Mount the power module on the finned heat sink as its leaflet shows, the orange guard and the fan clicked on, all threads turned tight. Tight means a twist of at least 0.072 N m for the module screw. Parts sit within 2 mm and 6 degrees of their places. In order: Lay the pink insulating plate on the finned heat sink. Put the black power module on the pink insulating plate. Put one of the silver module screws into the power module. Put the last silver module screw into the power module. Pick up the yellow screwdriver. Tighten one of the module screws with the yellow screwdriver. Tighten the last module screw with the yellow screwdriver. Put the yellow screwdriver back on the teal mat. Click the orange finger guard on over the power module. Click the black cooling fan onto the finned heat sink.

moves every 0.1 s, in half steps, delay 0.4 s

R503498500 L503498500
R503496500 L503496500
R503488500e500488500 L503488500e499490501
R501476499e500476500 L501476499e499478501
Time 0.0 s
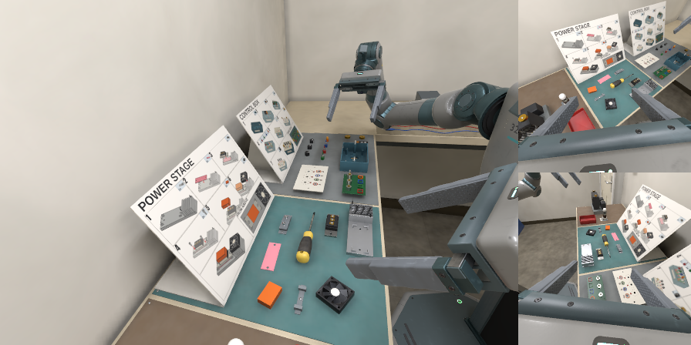C530 R565579456459561432419511558128e629607533 L534567320456567560574489566128e592582226

R501462499e500462500 L501462499e500464500
R503448500e499450501 L501448499e499452501
R503436500e499436504 L503436500e494444503
R503430500e497430506 L503430500e493438504
R501436499e499436504 L503436500e494442503
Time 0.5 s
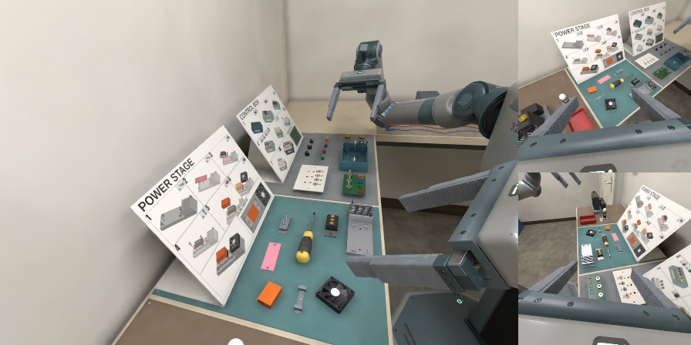C530 R565578456459561432419511558128e629606533 L534566320456567560574489566128e592581226

R501440499e499440501 L503440500e497446503
R503442500e500444500 L503442500e499446501
R503440500e500442500 L501440499e499444501
R504442499e499444499 L501442499e500444500
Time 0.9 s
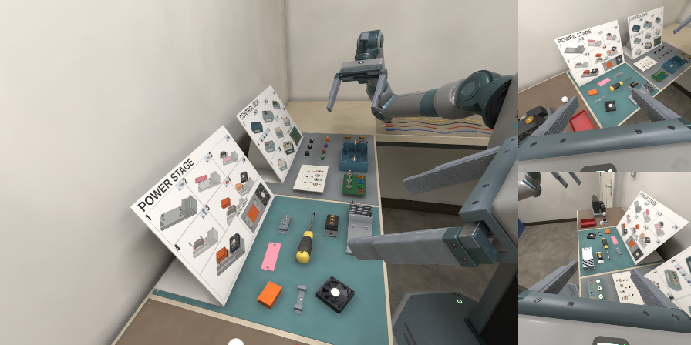C530 R565569456459561432419511558128e629597534 L534558320456567560574489566128e592573227

R504440499e500442500 L503440497e499444501
R503442497e499444499 L504442499e500444500
R501440499e500442500 L503440500e499444501
R503440500e500440500 L503440500e499442501
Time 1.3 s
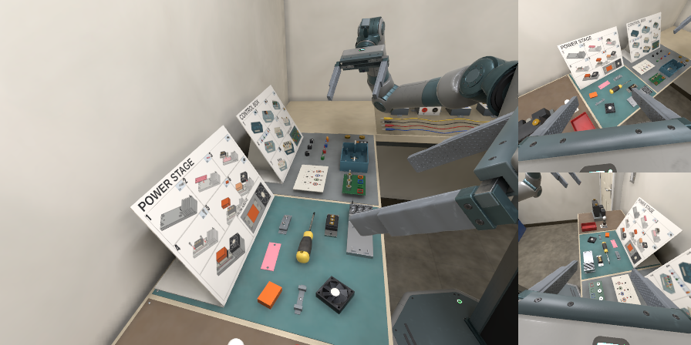C530 R565560456459561432419511558128e629588534 L534549320456567560574489566128e591564227

R503438500e500440500 L503438500e499442501
R503438500e500440500 L503438500e499440501
R503436500e500438500 L503436500e499440501
R503436500e499438499 L501436499e499438501
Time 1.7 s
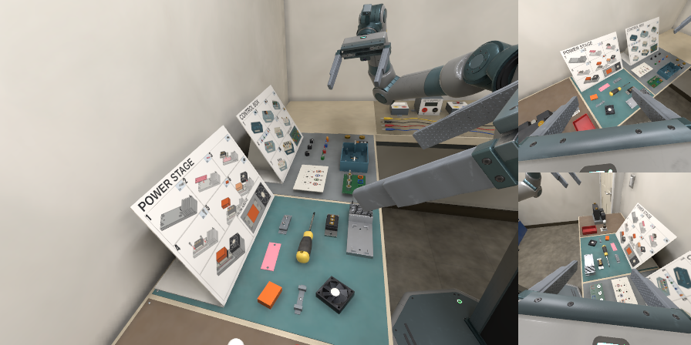C530 R565551456459561432419511558128e629579534 L534540320456567560574489566128e592555227

R503436500e500436500 L501436499e499438501
R501436499e499438499 L501436499e500440500
R501438499e500438500 L504438499e500440500
R501440499e499442499 L504440499e501442499
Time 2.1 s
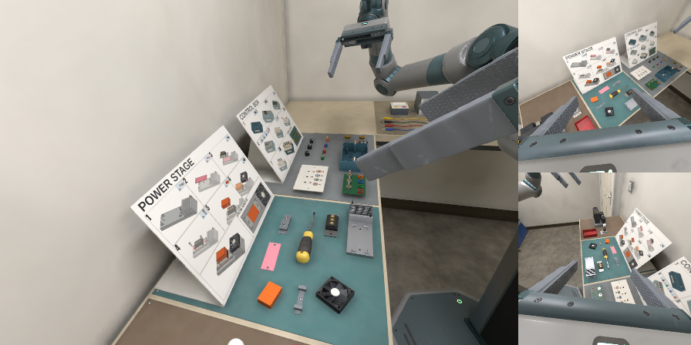C530 R565542456459561432419511558128e629570534 L534530320456567560574489566128e591546227

R504450499e500452494 L504450499e504448499
R504462499e500466494 L503462500e504460499
R504476499 L503476500
hold
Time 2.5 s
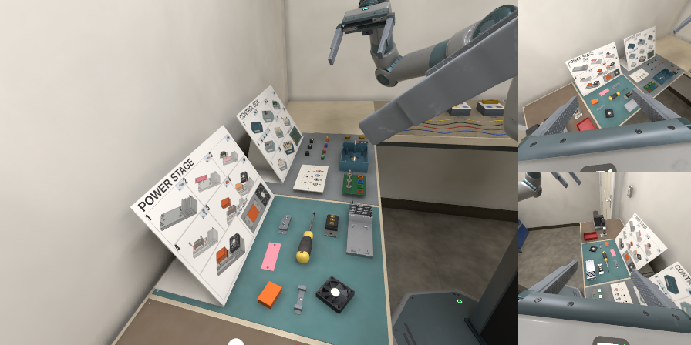C530 R565532456459561432419511558128e629560534 L534521320456567560574489566128e592536227

hold
L501496499
hold
hold
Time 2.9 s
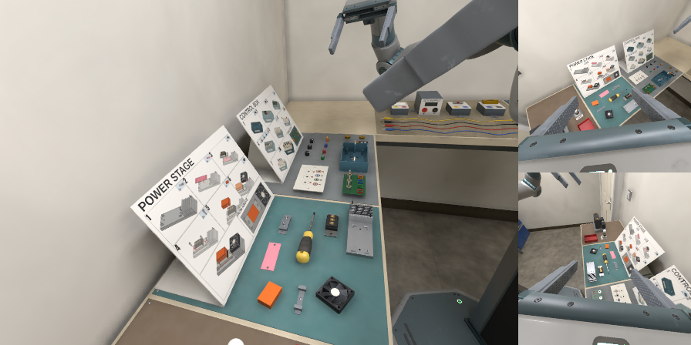C530 R565526456460561432419511558128e629554533 L534514320456567560574489566128e592529226

R486520480501498501500
R467542459503496500494
R447568434506492500500
R436582420508490500485
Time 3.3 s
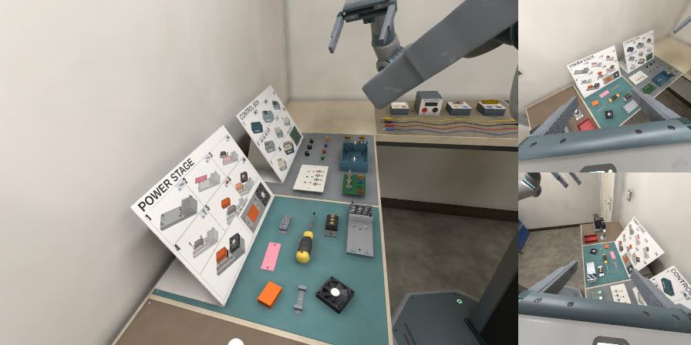C530 R565525456459561432419511558128e629554533 L534514320456567560574489566128e592529226

R431590413508490500500e439522474
R428594410508490500476e422536460
R430596409508490500500e412552444
R427596409508490500490
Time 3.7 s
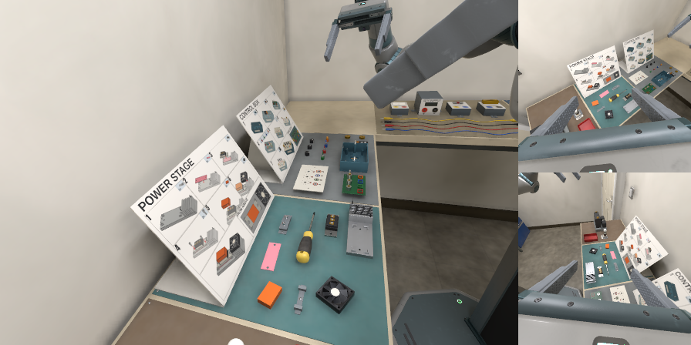C530 R559532450461562432418510556128e628554532 L534514320456567560574489566128e592529226

R427596409510488501500
R425596407510488501491
R425596407510488501500
R425596407510490501491
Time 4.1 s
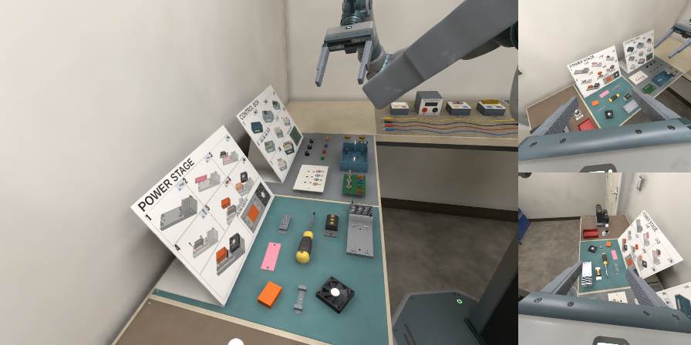C530 R548547437466566433415508552095e617558527 L534514320456567560574489566128e592529226

R427596409510490501500
R427596409510490501491
R427596409508490500500
R427596409508488500491
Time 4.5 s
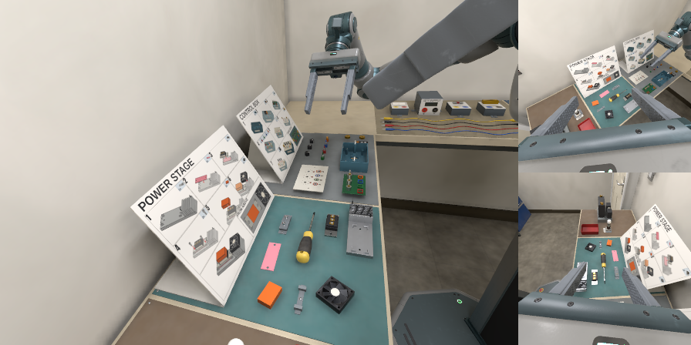C530 R536562423470569434412506547077e604568516 L534514320456567560574489566128e592528226

R427596409508488500500
R426596410510488501491
R426596410510490501500
R426598410510490501496e447526397
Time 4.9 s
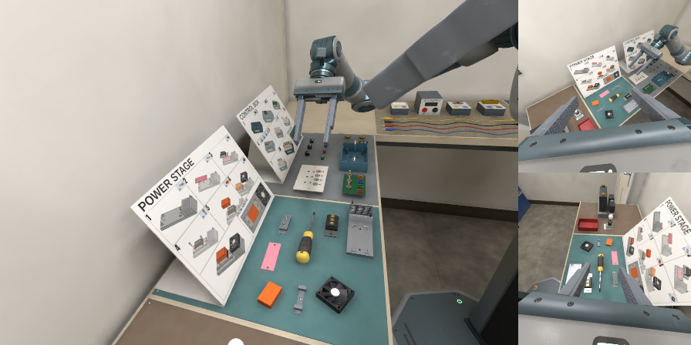C530 R525577409474572436409504542059e594575503 L534514320456567560574489566128e592528226

R426596410510490501500e449522394
R426598410510490501500
R427598412509490503500
R430600414507490501500
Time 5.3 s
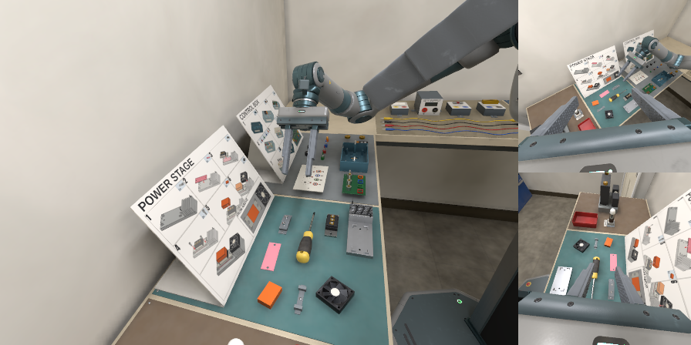C530 R514590397478575437407503536050e585580489 L534514320456567560574489566128e592528226

R440602427
R450596443
R469582464
R484562482
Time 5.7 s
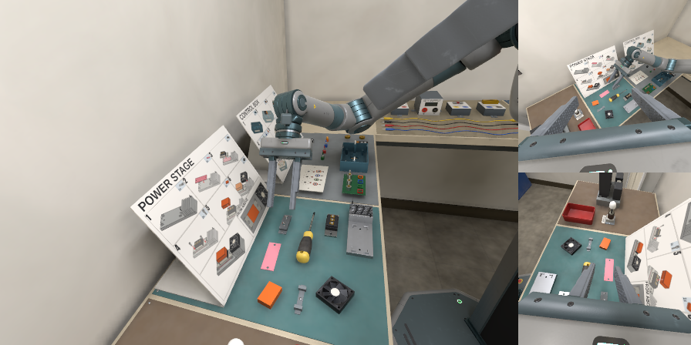C530 R501607382482578440405501530046e577583474 L534514319456567560574489566128e592528226

R496536493
hold
R501504501501500501500
hold
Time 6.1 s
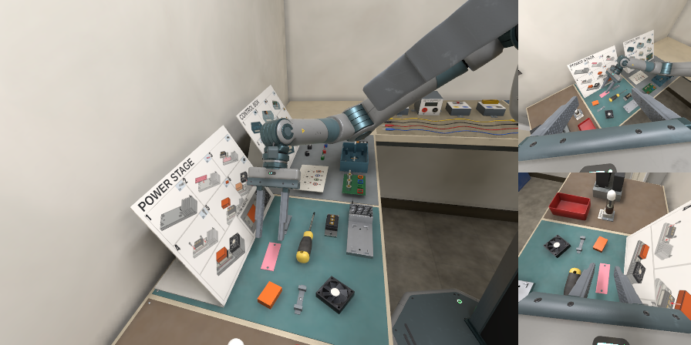C530 R494621373484579441404501528046e573584462 L534514319456567560574489566128e593528226

hold
hold
hold
hold
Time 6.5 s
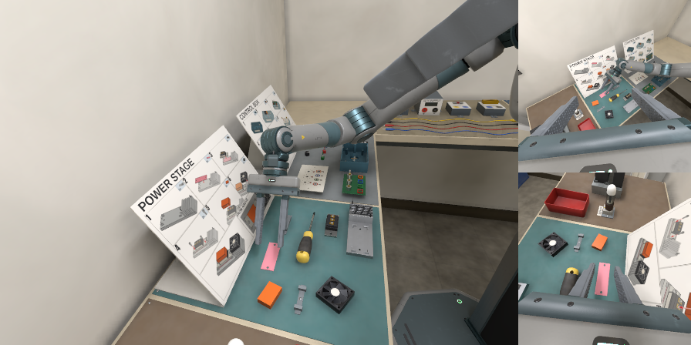C530 R493625372483579441404500528046e574586460 L534514320456567560574489566128e593528226

R503496503
R504496504
hold
R503496503
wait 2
R501520504
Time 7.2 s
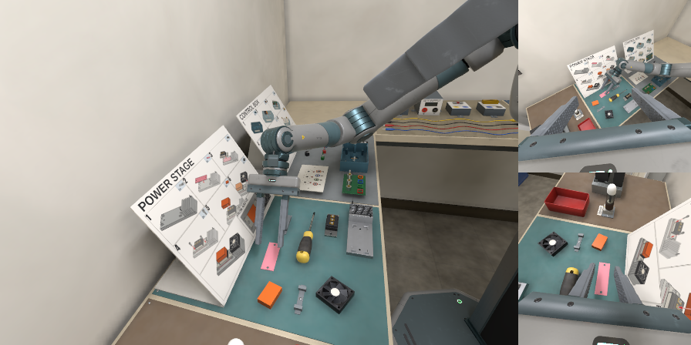C530 R493625372483579442404500528046e574586460 L534514319456567561574489566128e593528226

R501542504499500501500
R501556504
R500554503499502501500
R501544501e511518486
R501532501e508514486
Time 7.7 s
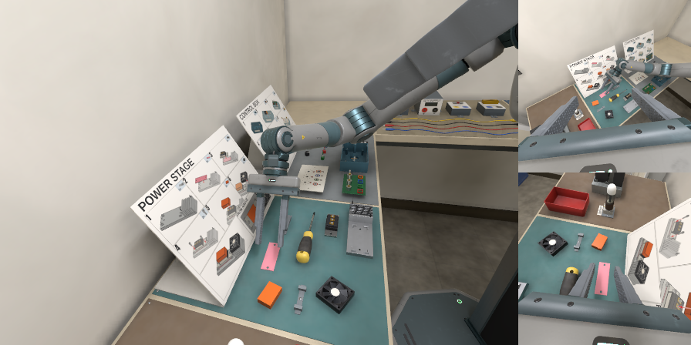C530 R493625373483579442404500528046e574586460 L534514319456567561574489566128e593528226

R503518503
R503508503
hold
hold
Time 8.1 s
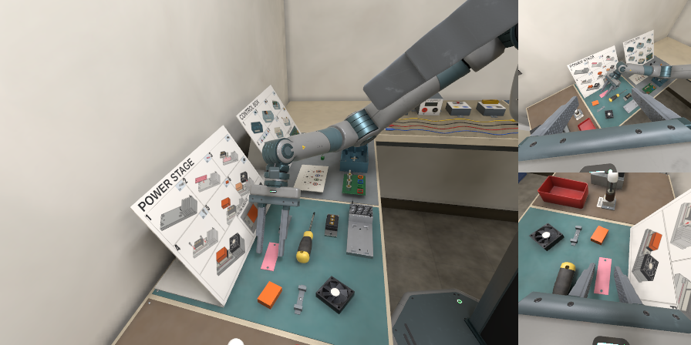C530 R493634373482579441404500528046e576588459 L534514319456567560574489566128e593528226

hold
R501500501
hold
hold
R501500501500500500482
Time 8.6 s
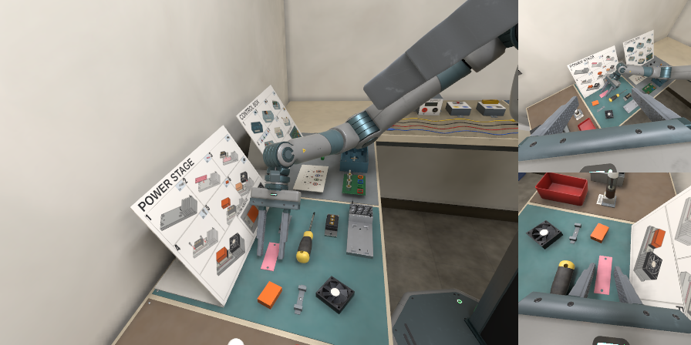C530 R493636373482579441404500529046e577590459 L534514319456567561574489566128e592528226

hold
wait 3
R501500501500500500493
R501500501500500500504
hold
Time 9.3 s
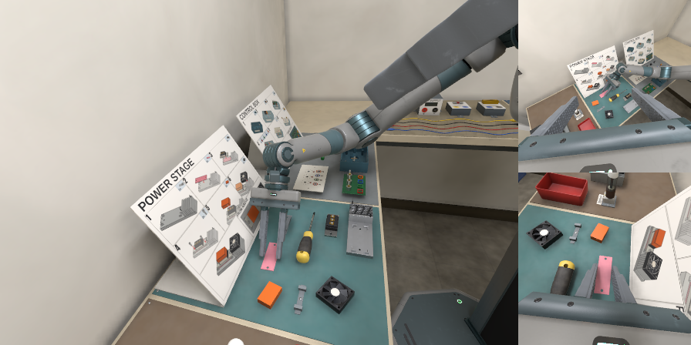C530 R493636373482579441404500528033e577589458 L534514319456567561574489566128e592528226

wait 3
R503486500
R504470501
R510444501
R523426505
R554424508
R589432512
R619452516500502500500e554528556
R635468517e568538559
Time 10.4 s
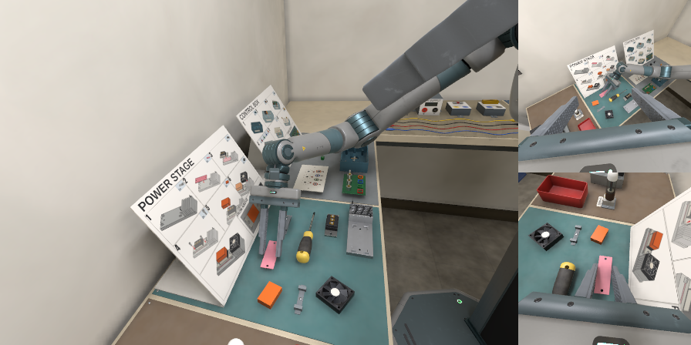C530 R493633373482579441404500529033e576589459 L534514319456567561574489566128e592528226

R642482518499502499500
R642490518499502499500
R643498520499502499500
R643502520499502499500
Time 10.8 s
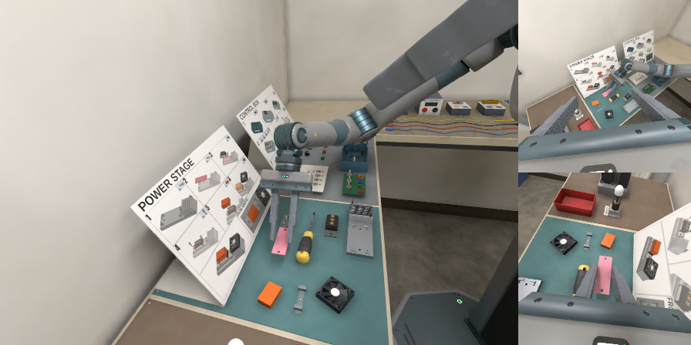C530 R504622374482579442404499529033e580589467 L534514319456567561574489566128e592528226

R644508518499502499500
R639514518
R622528516500502500500
R598542512
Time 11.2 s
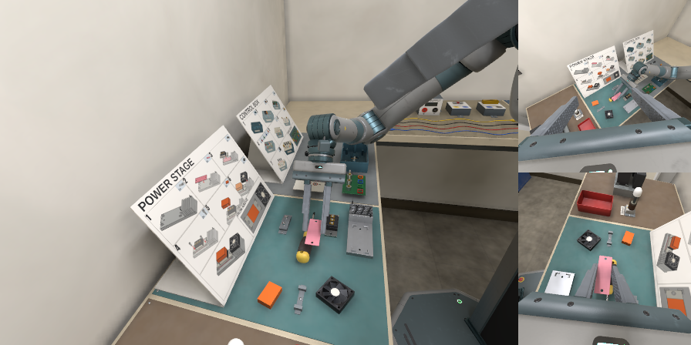C530 R522620376481579442405499531033e592595476 L534514319456567561574489566128e592528226

R564546509
R535542504
R514528503
hold
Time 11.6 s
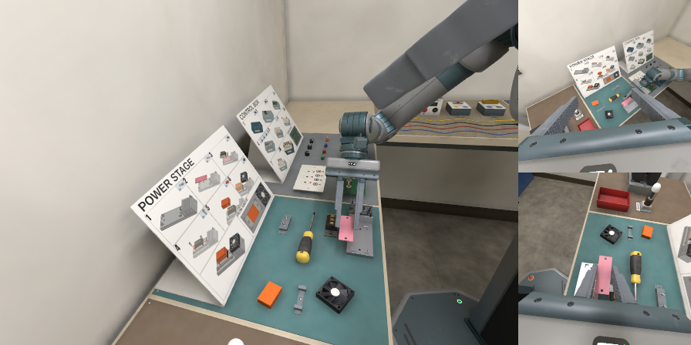C530 R546622379480579442405499532033e605600483 L534514320456567561574489566128e592528226

hold
hold
hold
R501502501
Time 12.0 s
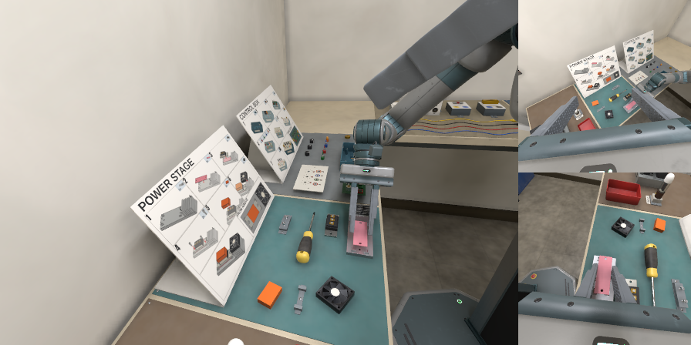C530 R553628380480579442405499532033e613602486 L534514320456567561574489566128e592529226

R501506501
R501512501
R501516501
R501516501
R501514501
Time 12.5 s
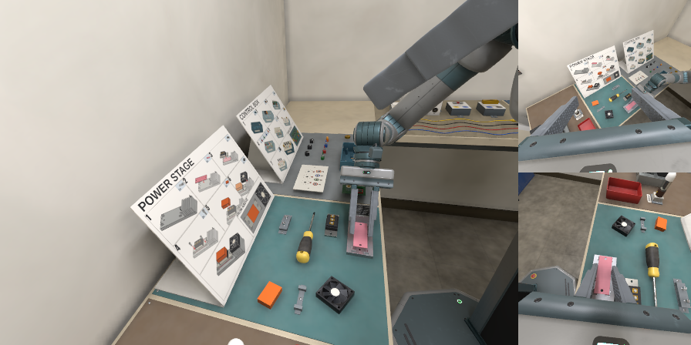C530 R553630380480579442405499532033e614602486 L534514320456567561574489566128e592528226

R501510501
hold
hold
hold
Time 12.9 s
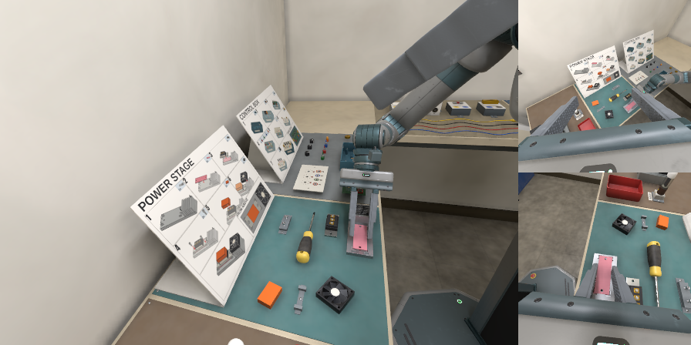C530 R553632380480579442405500532033e615603486 L534514319456567561574489566128e592528226

R503500503500500500511
hold
hold
hold
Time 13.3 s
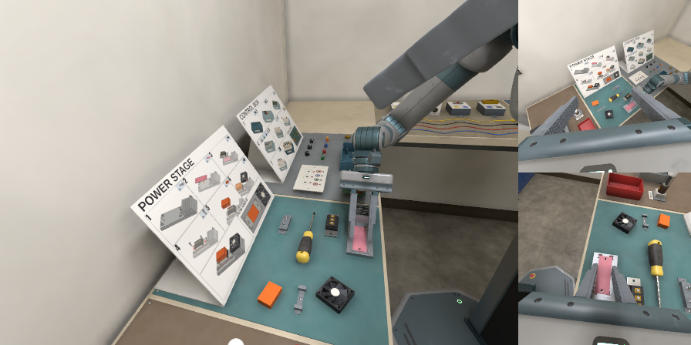C530 R553633380480579442405499532033e615603486 L534514319456567561574489566128e592528226

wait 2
R503480500e493500493
R500460503500500500503
R489436514
R475426531501500499500
R451430558504498499500
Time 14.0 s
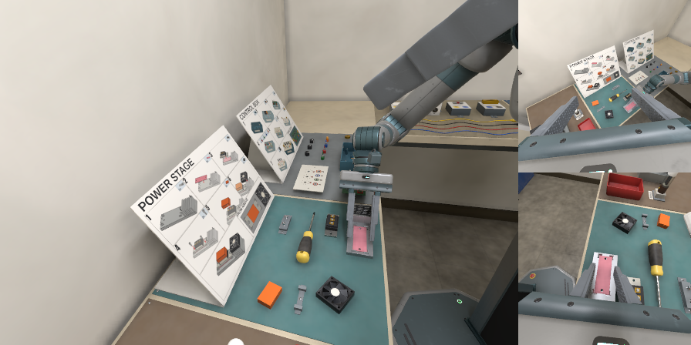C530 R553633380480579442405500532044e615603486 L534514319456567561574489566128e592529226

R434440578504498499503
R427466586504498499500
R437494578
R458518554
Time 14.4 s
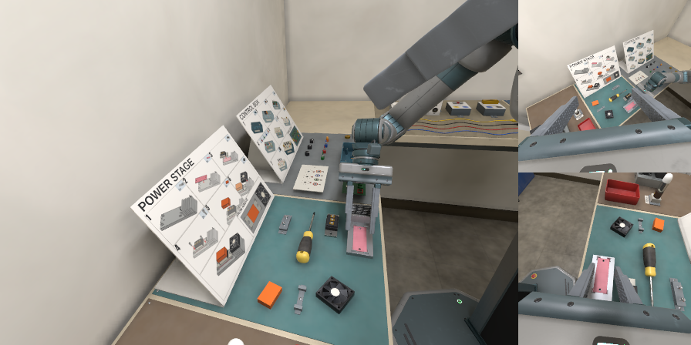C530 R552626382480579442405500533047e612601486 L534514319456567561574489566128e592528226

R478528531
R492524511
R499514504
hold
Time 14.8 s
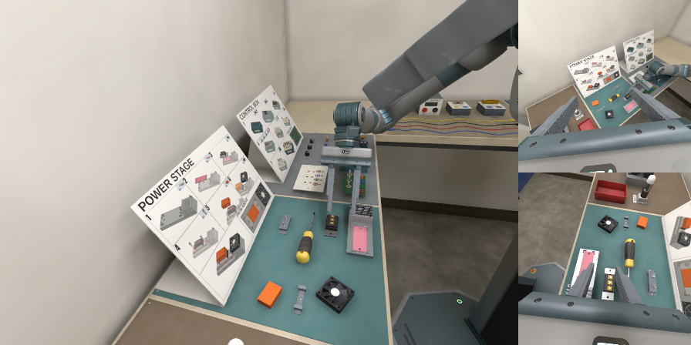C530 R543620392481580444405500532050e606593493 L534514320456567561574489566128e592528226

hold
hold
hold
hold
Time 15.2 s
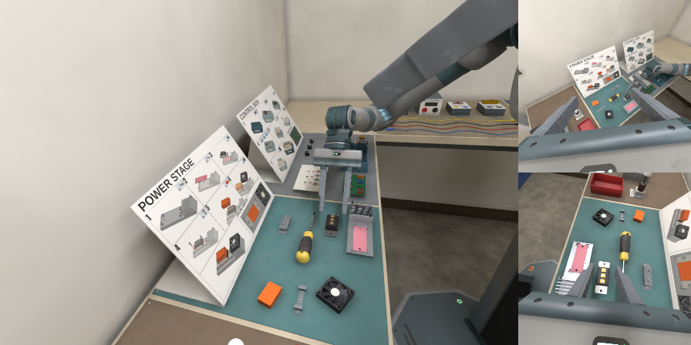C530 R539623397481581444405500531050e607593495 L534514320456567560574489566128e592528226

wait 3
R501522499501498499500
R501542499
R501556499
R503554500
R501544501
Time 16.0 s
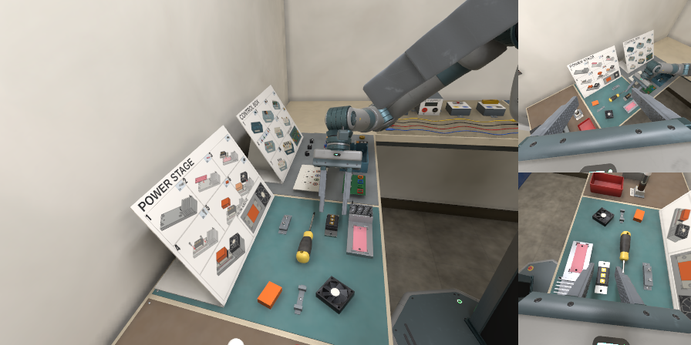C530 R539624397481581444405500531050e607593495 L534514320456567560574489566128e592528226

R501534501
hold
hold
hold
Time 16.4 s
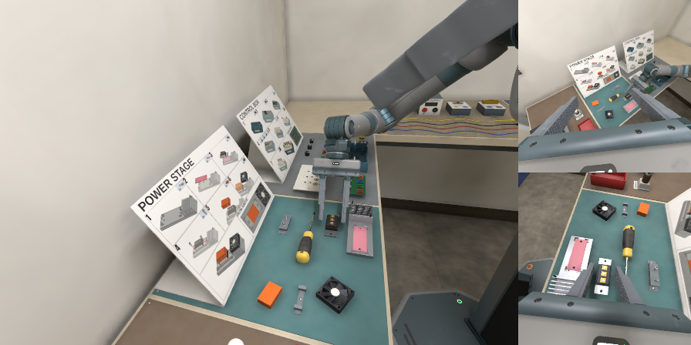C530 R539632397482581444405500531050e609595494 L534514320456567560574489566128e592528226

hold
hold
R503500500500500500475
hold
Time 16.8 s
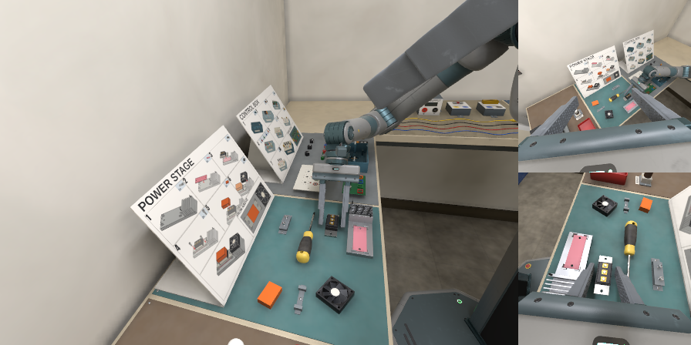C530 R539635397482581444405500531050e610596493 L534514320456567560574489566128e592528226

hold
R501498501
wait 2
R501484501
R501468501
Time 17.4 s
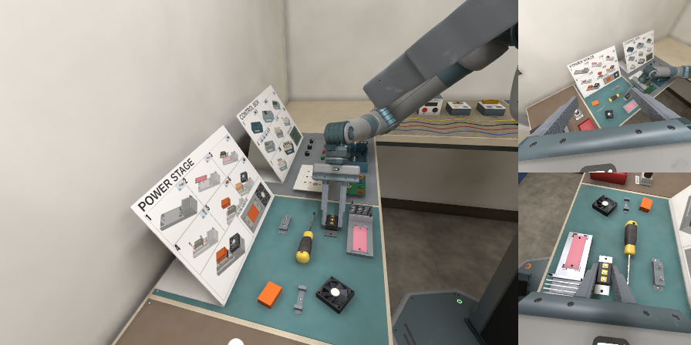C530 R539635397482581444405500531034e610596493 L534514320456567560574489566128e592528226

R503444500
R510426493
R527420473
R546426450e476508471
R564450426
R575478414
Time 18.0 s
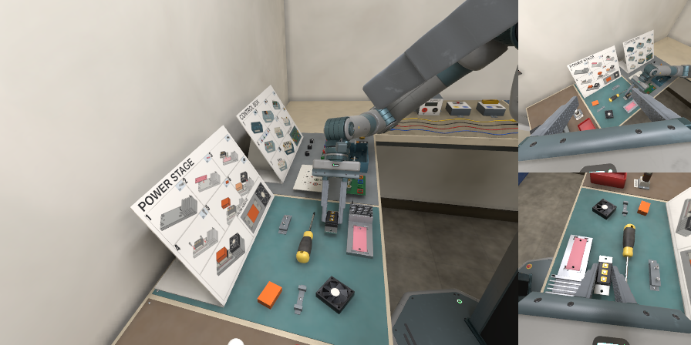C530 R539631397482581444405500531034e609595494 L534514320456567560574489566128e592528226

R567514423
R552542441
R532550464
R518544484
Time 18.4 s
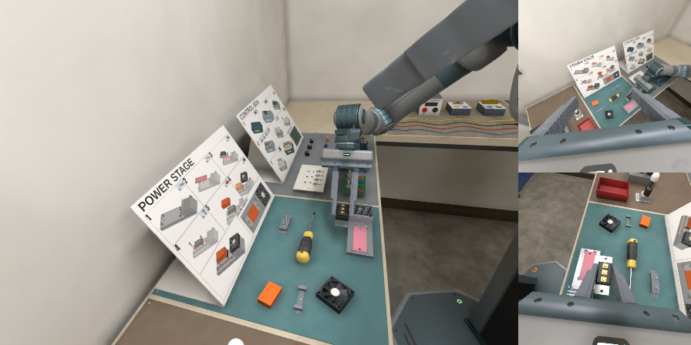C530 R545621389482581444405500531034e605595491 L534514320456567560574489566128e592528226

R508528497
hold
hold
hold
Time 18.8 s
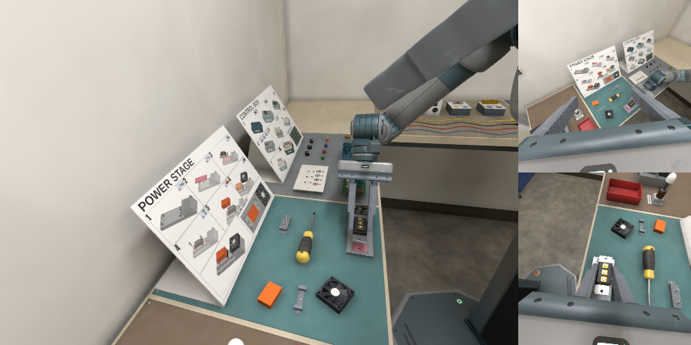C530 R553626380482581444405500531034e608601484 L534514319456567561574489566128e592528226

hold
R501502501500502500500
R501506501
R503512500
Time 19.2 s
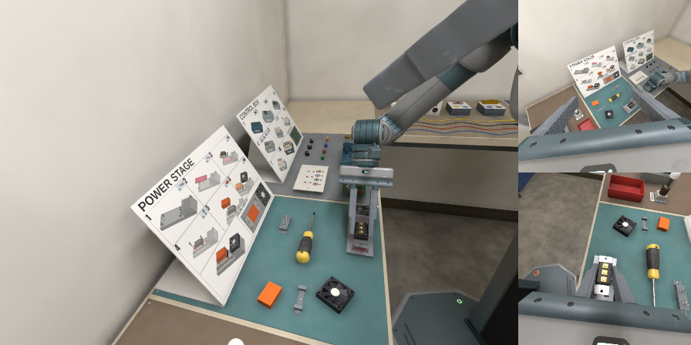C530 R553629379482581444405500531034e610602484 L534514319456567561574489566128e592528226

R504514501
R504514501
R503512503
R501508501
hold
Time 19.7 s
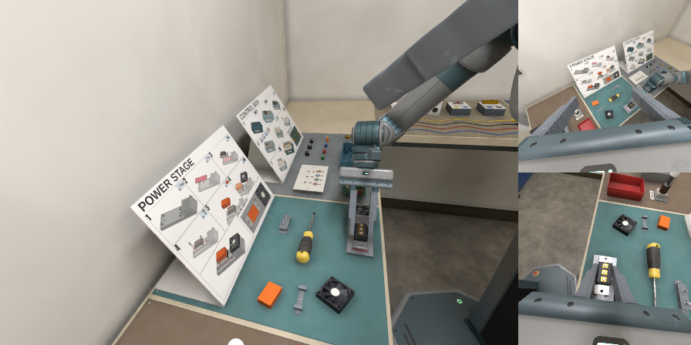C530 R553630379482581445405500531034e611602483 L534514319456567561574489566128e592528226

hold
hold
R501500501500500500511
hold
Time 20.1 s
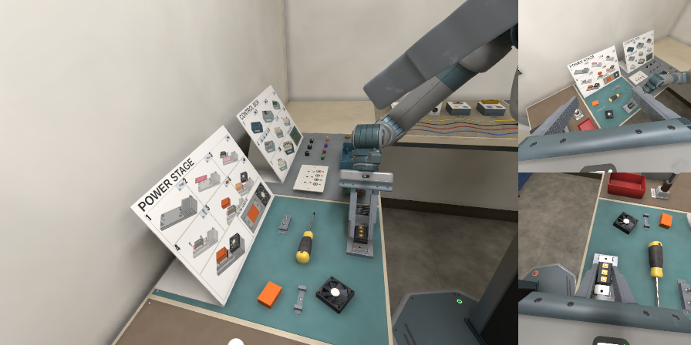C530 R553632380482581444405500531034e612603484 L534514320456567561574489566128e592528226

hold
hold
hold
hold
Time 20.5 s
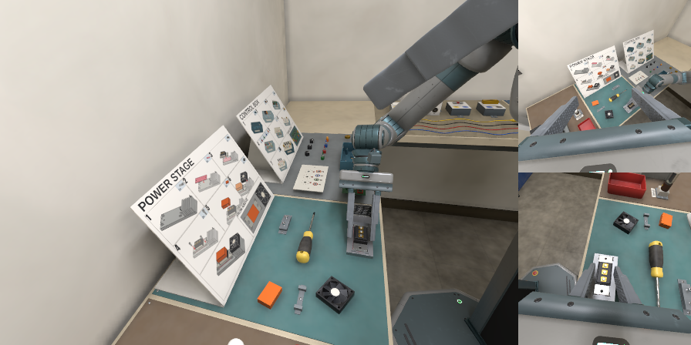C530 R553632379482581444405500531045e612603484 L534514320456567560574489566128e592528226

R501478501
R500458503500500500497
R487438507
R469430514504500499495
R438438529517500494500
R411450542531500491495
R390464552542500485500
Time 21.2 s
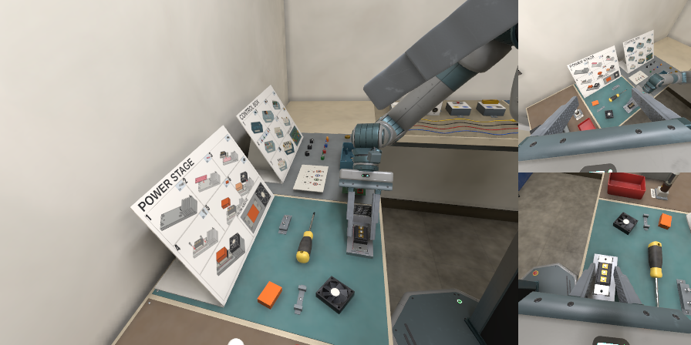C530 R553630380482581445405500531042e611602484 L534514319456567561574489566128e592528226

R380472559548500485494
R376478561549500484500
R376480564552500484496e365388452
R376484564552500484500e367368456
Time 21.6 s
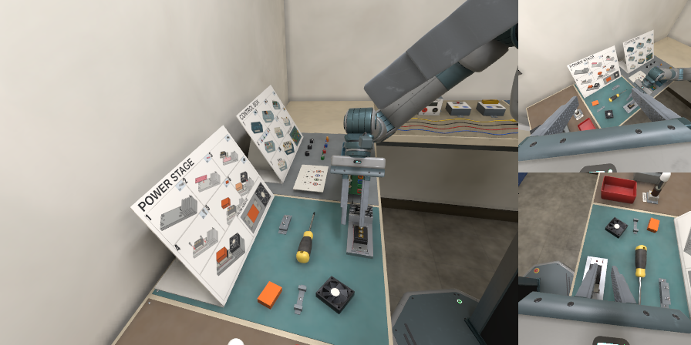C530 R546621383484585450405500532032e600597482 L534514320456567560574489566128e592528226

R379488563551500485500e374356457
R390502558542502488500e402378460
R407516549530502493500e433416460
R438528532517502497500
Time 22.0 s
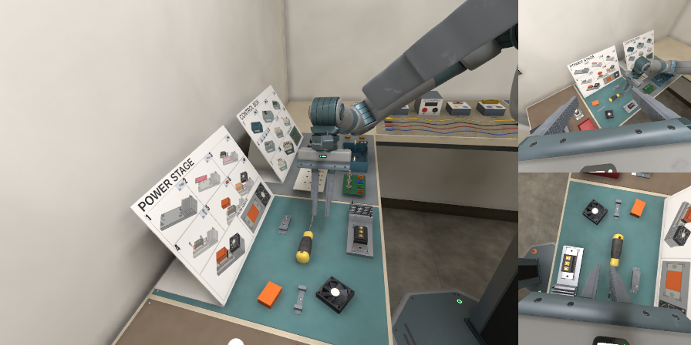C530 R527618391492596473405501531022e578584475 L534514319456567560574489566128e592528226

R468532519
R489526509
hold
hold
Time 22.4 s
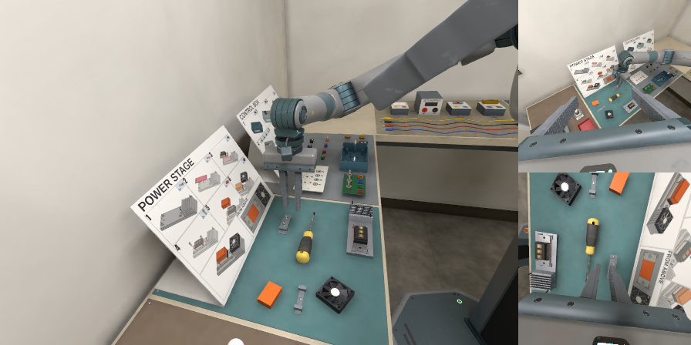C530 R509618400500600496405501532022e562565469 L534514319456567560574489566128e592528226

hold
hold
hold
R503520503500498500500
